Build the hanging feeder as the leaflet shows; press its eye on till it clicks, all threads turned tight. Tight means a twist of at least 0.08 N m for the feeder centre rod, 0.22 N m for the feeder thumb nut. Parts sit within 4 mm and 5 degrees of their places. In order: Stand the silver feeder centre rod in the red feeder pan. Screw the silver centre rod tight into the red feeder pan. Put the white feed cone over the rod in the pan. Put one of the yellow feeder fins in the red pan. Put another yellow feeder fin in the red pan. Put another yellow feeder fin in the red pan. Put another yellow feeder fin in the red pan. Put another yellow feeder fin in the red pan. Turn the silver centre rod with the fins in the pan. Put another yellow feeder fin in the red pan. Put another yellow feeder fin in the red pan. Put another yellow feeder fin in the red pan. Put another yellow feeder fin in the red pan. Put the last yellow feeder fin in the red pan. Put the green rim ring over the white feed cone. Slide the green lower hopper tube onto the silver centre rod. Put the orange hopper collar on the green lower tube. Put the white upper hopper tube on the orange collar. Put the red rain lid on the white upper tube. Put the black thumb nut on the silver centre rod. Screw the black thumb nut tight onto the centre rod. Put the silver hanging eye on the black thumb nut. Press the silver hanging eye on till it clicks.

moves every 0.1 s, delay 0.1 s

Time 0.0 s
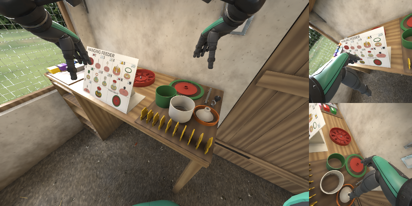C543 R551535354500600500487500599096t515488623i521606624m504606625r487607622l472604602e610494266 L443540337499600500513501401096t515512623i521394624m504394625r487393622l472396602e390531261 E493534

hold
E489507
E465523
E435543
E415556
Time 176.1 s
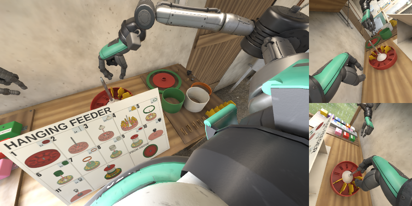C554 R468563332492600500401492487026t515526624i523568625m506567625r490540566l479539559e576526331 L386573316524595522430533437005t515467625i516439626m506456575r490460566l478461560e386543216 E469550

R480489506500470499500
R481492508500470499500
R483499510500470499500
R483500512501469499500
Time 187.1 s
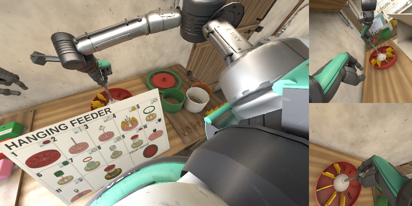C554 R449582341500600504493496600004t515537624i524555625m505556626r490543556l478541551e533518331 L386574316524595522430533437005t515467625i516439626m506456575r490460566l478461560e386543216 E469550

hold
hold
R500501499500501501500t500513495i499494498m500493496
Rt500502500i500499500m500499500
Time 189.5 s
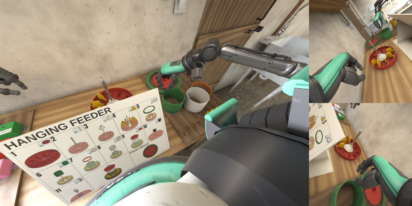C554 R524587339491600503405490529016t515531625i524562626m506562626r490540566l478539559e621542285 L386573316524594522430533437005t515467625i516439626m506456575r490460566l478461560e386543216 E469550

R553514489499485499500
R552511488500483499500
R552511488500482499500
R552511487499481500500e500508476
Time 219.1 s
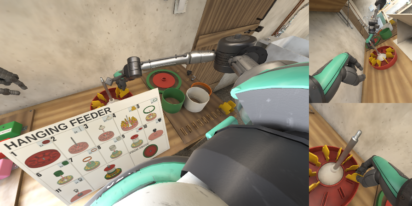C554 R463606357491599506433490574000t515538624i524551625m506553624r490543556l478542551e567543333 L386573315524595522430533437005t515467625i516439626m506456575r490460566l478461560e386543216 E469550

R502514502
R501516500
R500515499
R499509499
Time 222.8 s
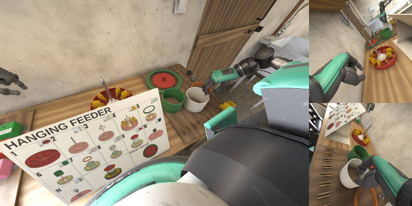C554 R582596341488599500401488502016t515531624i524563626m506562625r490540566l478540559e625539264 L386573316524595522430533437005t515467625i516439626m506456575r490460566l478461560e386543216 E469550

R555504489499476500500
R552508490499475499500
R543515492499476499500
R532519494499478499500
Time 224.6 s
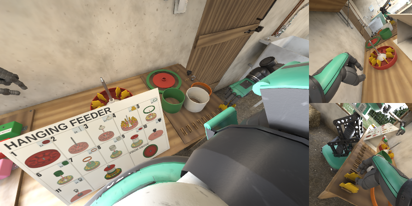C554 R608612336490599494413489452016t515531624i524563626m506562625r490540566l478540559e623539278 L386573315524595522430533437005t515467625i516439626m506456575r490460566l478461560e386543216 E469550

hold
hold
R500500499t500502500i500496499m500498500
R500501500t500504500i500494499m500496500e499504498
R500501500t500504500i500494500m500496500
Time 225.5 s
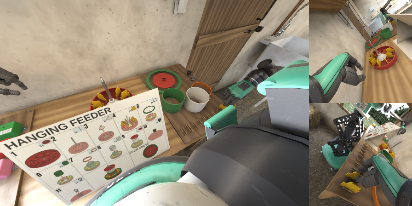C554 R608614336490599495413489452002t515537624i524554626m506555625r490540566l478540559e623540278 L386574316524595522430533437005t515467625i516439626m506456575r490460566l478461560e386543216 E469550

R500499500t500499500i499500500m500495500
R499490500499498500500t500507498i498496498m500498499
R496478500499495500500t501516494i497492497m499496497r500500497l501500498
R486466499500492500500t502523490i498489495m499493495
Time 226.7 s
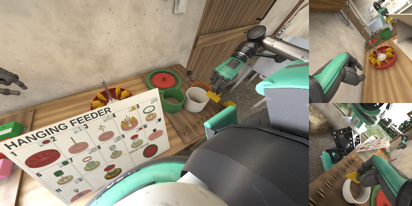C554 R572583334492599492425489435000t515539624i524552626m505553625r490541558l479540553e622537281 L386574316524595522430533437005t515467625i516439626m506456575r490460566l478461560e386543216 E469550

R446490503500496501500e491497529
R446495506500494501500
R446499508500493501500t502520492i497489495r499501499l500501499
R446503510500492501500
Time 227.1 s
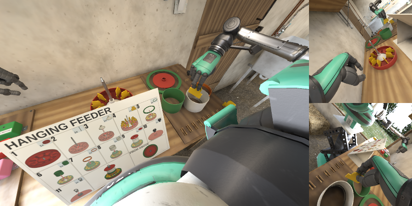C554 R549580336493599492431489428000t515539624i524552626m505553625r490541557l478541552e617535296 L386574316524595522430533437005t515467625i516439626m506456575r490460566l478461560e386543216 E469550

R446506510500491501500
R447509511500490501500
R448511512501489501500
R448513512501488501500
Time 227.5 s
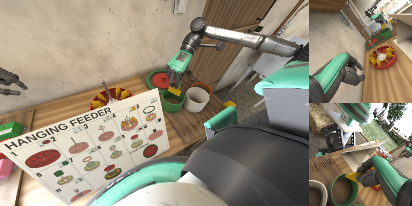C554 R525583340494599490443489419000t514539624i524552625m505553625r490542556l478541552e602533315 L386574316524595522430533437005t515467625i516439626m506456575r490460566l478461560e386543216 E469550

R447514511500487501500
R447515510500485501500e445498535
R447515509501484501500
R448514508501482500500
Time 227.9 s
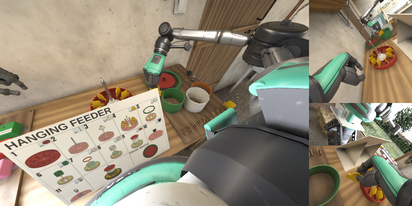C554 R502589345496599489462489408000t514539624i524552625m505553625r490542556l478541552e578533330 L386574316524595522430533437005t515467625i516439626m506456575r490460566l478461560e386543216 E469550

R448515505501481500500
R447516504501479501500
R449517502501477501500e425509503
R455519500500477500500e426509494
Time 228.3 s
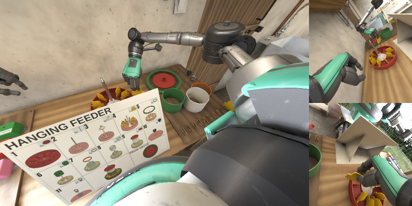C554 R480596346500599489493489401000t514539624i524552625m505553625r490542556l478541552e547537335 L386574316524595522430533437005t515467625i516439626m506456575r490460566l478461560e386543216 E469550

R464519499501479500500
R477518499501483500500
R490515499501488500500
R498508500501494501500
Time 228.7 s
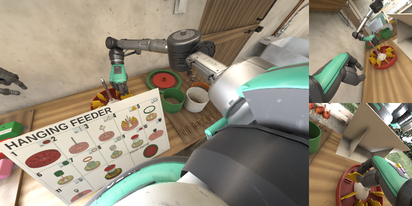C554 R469603346503599489518489402000t514539624i524552625m505553625r490542556l478541552e525542330 L386574316524595522430533437005t515467625i516439626m506456575r490460566l478461560e386543216 E469550

hold
hold
hold
hold
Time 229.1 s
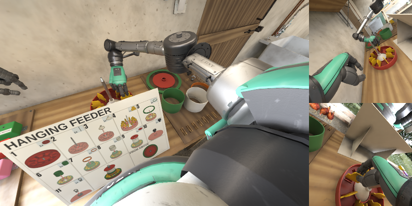C554 R469604346502599490520489403000t514539624i524552625m505553625r490542556l478541552e525542330 L386573315524595522430533437005t515467625i516439626m506456575r490460566l478461560e386543216 E469550

hold
R500500500
hold
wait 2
R500501499499502499500
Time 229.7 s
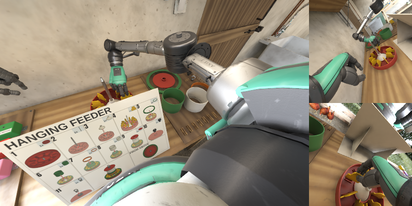C554 R469604346502599490520489402000t514539624i524552625m505553625r490542556l478541552e525542330 L386574315524595522430533437005t515467625i516439626m506456575r490460566l478461560e386543216 E469550

R500503498498504498500
R501508499499504498500
R502512500
R503514500500501500500
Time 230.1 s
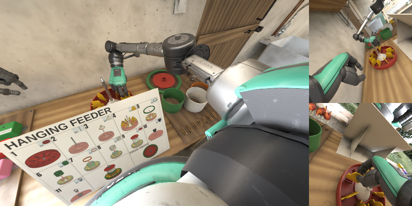C554 R469606346504599488515488402000t514539624i524552625m505553625r490542556l478541552e524544329 L386574316524595522430533437005t515467625i516439626m506456575r490460566l478461560e386543216 E469550

R502513500
R500512500
R499511499
R499506499
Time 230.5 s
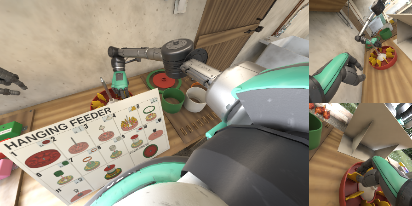C554 R469612346504599488514487402000t514539624i524552625m505553625r490542556l478541552e523547328 L386573315524595522430533437005t515467625i516439626m506456575r490460566l478461560e386543216 E469550

hold
hold
Rt502515495i498492497m500493497r500501499
R500499500t501505499i499497499m500498499r500501500
Rt500499500i500501500m500501500r500499500
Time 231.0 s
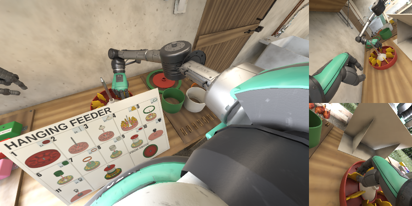C554 R469613346504599488514488402000t514539624i524552626m505553625r490542556l478542551e523547328 L386573316524595522430533437005t515467625i516439626m506456575r490460566l478461560e386543216 E469550

R500498500i500501500m500501500r500499500
Rt500499500i500502500m500502500
R500496500t500498500i500502500m500502500
R501487500t500494500i500507500m500506500r500500502l500499501
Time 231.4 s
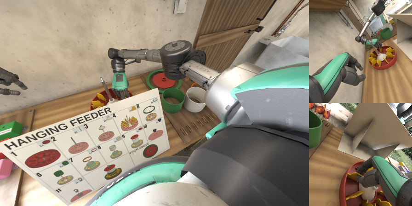C554 R469613346504599488514488402003t514537624i524554626m505556625r490542556l478542551e523547328 L386574315524595522430533437005t515467625i516439626m506456575r490460566l478461560e386543216 E469550

R505478500500501500500i500508500m500506500r500499504l500499504e514485508
R522478500500504500500t501497500m501505500l500499503e536482515
R541483500500506500500r500499506l501498503e557485516
R551486500499507501500l501498503e564488512
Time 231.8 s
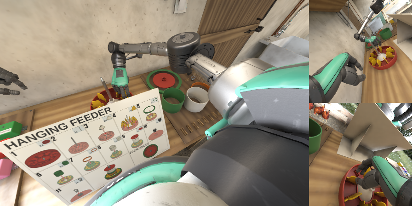C554 R476604346504599488510488401015t515532624i524562626m506562625r490541560l478540555e539540334 L386573315524594522430533437005t515467625i516439626m506456575r490460566l478461560e387543216 E469550

R553488500499507501500r500500504l501499503e562490505
R553490500500507500500r500500502e560492499
R553491500500507499500r500500502l501500502e555492495
R554492499499507499500e553494490
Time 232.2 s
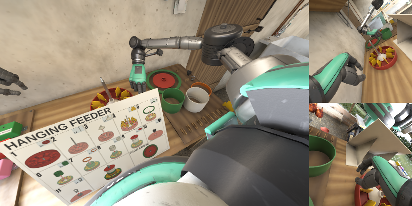C554 R498600346501599488500488401016t515532624i524563626m506562625r490540565l479539558e564536334 L386574316524595522430533437005t515467625i516439626m506456575r490460566l478461560e386543216 E469550

R554491500499508500500e553495485
R554491501500509500500e551496481
R554493501500510500500e546498479
R553492501500513500500
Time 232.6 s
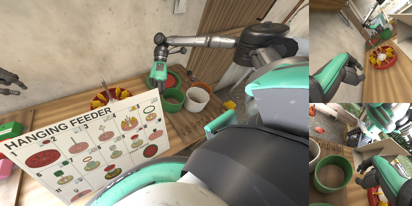C554 R521596346499599488488488401016t515532624i524563626m506562625r490540566l479538559e587534327 L386573315524595522430533437005t515467625i516439626m506456575r490460566l478461560e386543216 E469550

R553492501500516499500
R553495501499522499500
R553497501500526500500
R554500499500525500500
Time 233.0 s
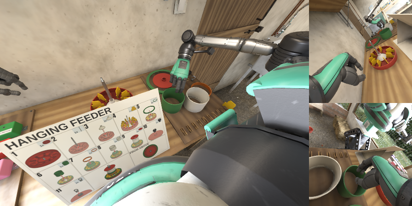C554 R544594346496599488460488409016t515532624i524563626m506562625r490540566l479538559e606535311 L386574316524594522430533437005t515467625i516439626m506456575r490460566l478461560e386543216 E469550

R554502497500522500500
R553503496500518499500
R553503495500515499500e520503466
R553504495500513499500e516504469
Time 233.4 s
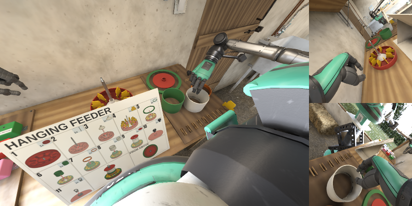C554 R568595345492599491434488426016t515532624i524563626m506562625r490540566l479538559e617535295 L386574316524594522430533437005t515467625i516439626m506456575r490460566l478461560e386543216 E469550

R553505495500512500500e512504474
R552505494500511500500e509502476
R552507493500510499500
R552508494500509499500
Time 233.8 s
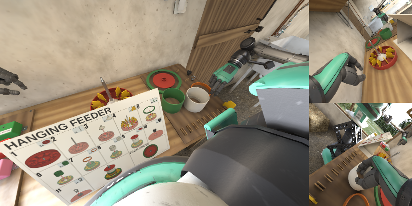C554 R591598343490599493421487439016t515532624i524563626m506562625r490540566l479538559e622536284 L386573316524595522430533437005t515467625i516439626m506456575r490460566l478461560e386543216 E469550

R551509495500509499500
R545511495500508499500
R537513495500506499500
R524514497500504499500
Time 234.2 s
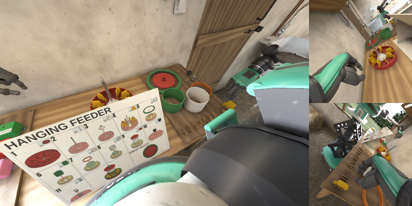C554 R612602341489599494414488450016t515532624i524563626m506562625r490540566l479538559e622536282 L386573315524595522430533437005t515467625i516439626m506456575r490460566l478461560e386543216 E469550

R512512499
R504507500
hold
R500499499500500500500
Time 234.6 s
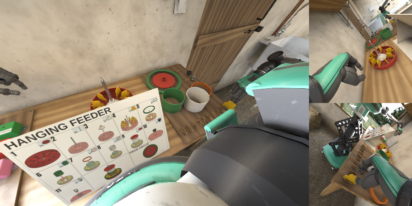C554 R617606340490599494413488452016t515532624i524563626m506562625r490540566l479538559e622536283 L386573315524595522430533437005t515467625i516439626m506456575r490460566l478461560e386543216 E469550

R500499499
hold
hold
hold
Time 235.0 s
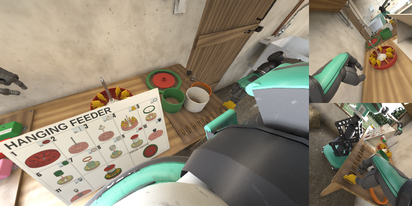C554 R617606340489599494413488452016t515532624i524563626m506562625r490540566l479538559e622536283 L386573315524595522430533437005t515467625i516439626m506456575r490460566l478461560e386543216 E469550

hold
R499506500
R499512500
R500514500
R500513500501500500500
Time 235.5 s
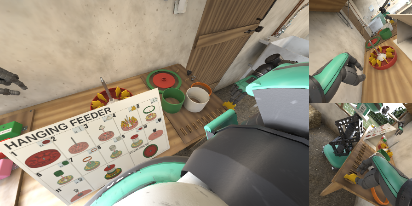C554 R616611340489599494413488452016t515532624i524563626m506562625r490540566l479538559e622537284 L386573316524595522430533437005t515467625i516439626m506456575r490460566l478461560e386543216 E469550

R500507500
R500502500
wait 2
R500500500t500503500i500496500m500497500
R500501500t500505500i500494500m500495500
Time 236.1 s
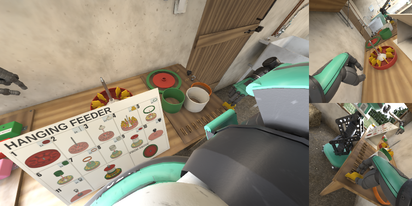C554 R616613340489599495413488452015t515532624i524563626m506562625r490540566l479538559e621537285 L386573316524595522430533437005t515467625i516439626m506456575r490460566l478461560e386543216 E469550

R500501500i500493499m500495500
R500501500t500505500i500493499m500495500
R500501500t500504500i500494500m500495500
R500501500t500504500i500495500m500495500
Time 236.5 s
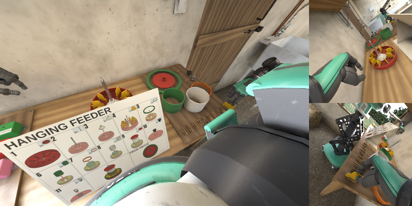C554 R616613340490599495413488452003t515537625i524555625m506556625r490540566l479538559e621537285 L386573315524595522430533437005t515467625i516439626m506456575r490460566l478461560e386543216 E469550

R500502500t500501499i499499499m500499499
R500500500t501509497i498496498m500497498r500500499l500501499
R500490500500499500500t502518493i498493496m499494496r500500497l500501498
R497477500500498500500t502522491i498490496m499492496l501500497
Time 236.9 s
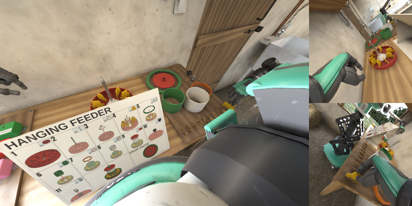C554 R616613340490599495413488452000t515538624i524553625m506554625r490540565l479539559e622537285 L386573315524595522430533437005t515467625i516439626m506456575r490460566l478461560e386543216 E469550

R488465500500496500500t502520492m499491496r500500497l501500497
R476459500500494500500i497490496r500500497
R465462499500493500500m500491495r500500497l500500498e503501491
R457468499499492500500r500500497l500500498
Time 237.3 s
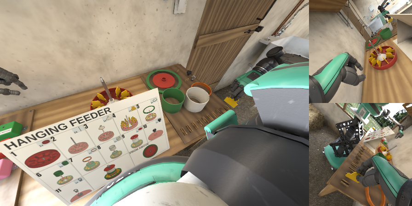C554 R609598340490599495417489446000t515540624i524553625m506553625r490540561l479539555e623536280 L386574316524595522430533437005t515467625i516439626m506456575r490460566l478461560e386543216 E469550

R453474500499492500500
R450481500499493500500i498489496m499492496r500501497l500501498
R447485500500494501500
R447488500500494501500
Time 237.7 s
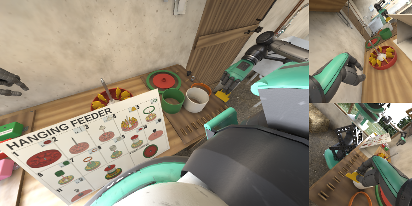C554 R588588340492599493423489437000t515539624i523553625m506553625r490540558l479540553e622536282 L386574316524595522430533437005t515467625i516439626m506456575r490460566l478461560e386543216 E469550

R447491500500494501500r500501499l500501499
R446495500500495501500
R445498501500495501500
R445500501500495501500r499501499l500501499
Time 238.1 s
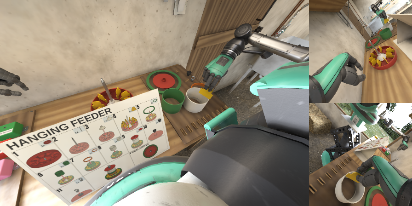C554 R565585339493599492429490430000t515539624i524553625m506553625r490541557l478541552e619535292 L386574316524595522430533437005t515467625i516439626m506456575r490460566l478461560e386543216 E469550

R445503501500495501500
R446504501500495501500
R446505500500496501500
R446505499500496501500
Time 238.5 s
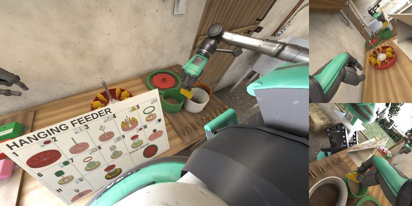C554 R541586340494599491435489425000t515539624i524553625m506553625r490542556l478542551e611534306 L386574316524595522430533437005t515467625i516439626m506456575r490460566l478461560e386543216 E469550

R446505499500495501500
R446506499500495501500
R446505497501496501500
R446505496501496501500
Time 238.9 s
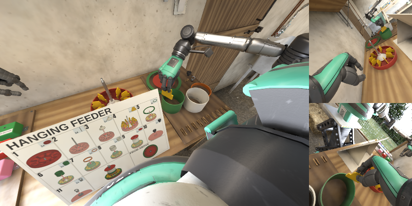C554 R517588339494599491441489420000t515539624i524553625m506553625r490542556l478542551e597535320 L386574316524595522430533437005t515467625i516439626m506456575r490460566l478461560e386543216 E469550

R446505496500495501500e459499528
R446506496500495501500e455498526
R446507496501495501500
R447508495501494501500
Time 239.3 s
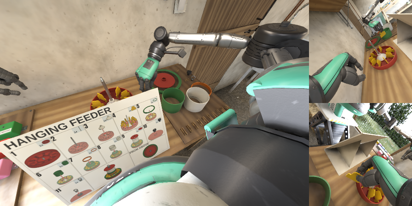C554 R494590336495599490447489416000t515539624i524553625m506553625r490542556l478542551e578534331 L386573315524595522430533437005t515467625i516439626m506456575r490460566l478461560e386543216 E469550

R449513494500494501500
R452517494500494501500e450507510
R463522496501495500500
R475524497501496500500
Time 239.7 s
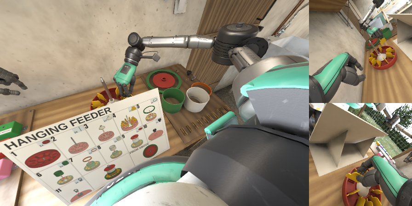C554 R472596334496599490455489411000t515539624i524553625m506553625r490542556l478542551e557538335 L386574316524595522430533437005t515467625i516439626m506456575r490460566l478461560e386543216 E469550

R487521498500497501500
R495514500500498501500
R500507501
hold
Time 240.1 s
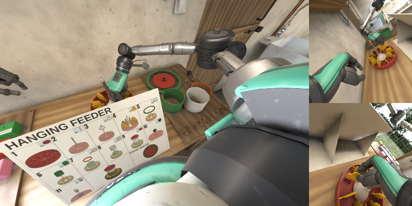C554 R467604333496599489459489410000t515539624i524553625m506553625r490542556l478542551e551541335 L386574316524595522430533437005t515467625i516439626m506456575r490460566l478461560e386543216 E469550

R500500500501500501500
hold
hold
hold
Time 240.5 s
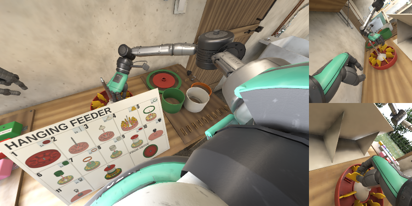C554 R467604333495599490459489409000t515539624i524553625m506553625r490542556l478542551e552541335 L386574316524595522430533437005t515467625i516439626m506456575r490460566l478461560e386543216 E469550

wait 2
R501503499500502498500
R501508498500504496500
R502513497
R502516498
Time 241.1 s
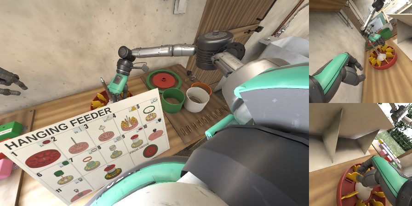C554 R468608333499600490455491411000t515539624i524553625m506553625r490542556l478542551e551543335 L386574316524595522430533437005t515467625i516439626m506456575r490460566l478461560e386543216 E469550

R501517500e496504500
R500515501
R499508500
hold
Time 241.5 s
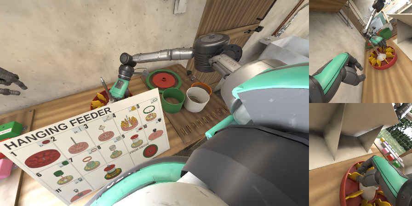C554 R468613333498600490455491411000t515539624i524553625m506553625r490542556l478542551e550544335 L386573315524595522430533437005t515467625i516439626m506456575r490460566l478461560e386543216 E469550

hold
Rt503520492i497489495m499493497r500501499
Rt502515494i498492496m500495497
Rt501505498i499497499m500498499r500501500
R500499500t500499500i500501500m501500500r500499501
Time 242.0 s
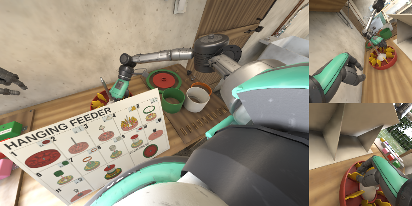C554 R467613333498600490455491411000t515539624i524553625m506554625r490543556l478542551e550544335 L386573315524595522430533437005t515467625i516439626m506456575r490460566l478461560e386543216 E469550

R501498500t500499500i500501500m500501500
R501497500t500499500i500502500m500502500
Rt500498500i500502500m500503500
R500496500t500494500i500507500m500506500r500500501l500499501
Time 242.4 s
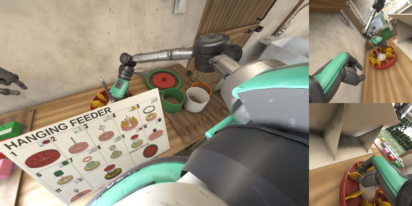C554 R468613333498600490455491411004t515537624i524555626m506556625r490542557l478542551e550544335 L386573315524595522430533437005t515467625i516439626m506456575r490460566l478461560e386543216 E469550

R500487500500501499500t500489500i500512500m500511500r500499504
R500476501500504500500t500491500l501498505
R503468502500513500500r500499507l501499504
R508465504500524500500l501498504e535481499
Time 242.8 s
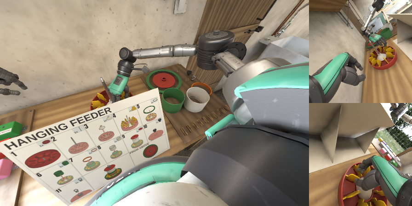C554 R468604333498600491447491416025t515527624i524567626m506567625r490541561l478540555e555540335 L386574315524595522430533437005t515467625i516439626m506456575r490460566l478461560e386543216 E469550

R512464506500529500500r500500504l501499503e544479495
R513465507500531501500r500500502e543480492
R513468508500531501500l500500502
R514470509500531500500
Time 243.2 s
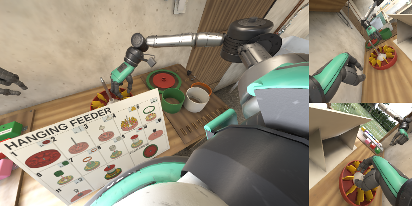C554 R473589336493600493415491448026t515526624i524567626m506567625r490540566l479539558e574532332 L386574316524595522430533437005t515467625i516439626m506456575r490460566l478461560e386543216 E469550

R515472510500531500500l500500501
R517475511500531500500l500500501
R518478513500530500500
R518480515500530500500
